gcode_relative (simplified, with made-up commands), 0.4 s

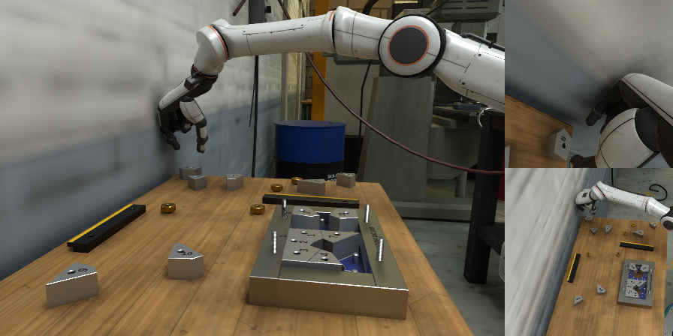R 858 -368 93, -8 -32 -94, 96 -29 2, 35, tips 21 27 176, 21 105 178, 9 62 105, -14 57 94, -30 56 85. Base. Camera 520 618 243, 16 -97 -20, -99 -16 1

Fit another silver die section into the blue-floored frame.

G91 G1 X2.1 Y-2.7 Z-23.0 A0.0 B-0.2 C-0.9 S35.4
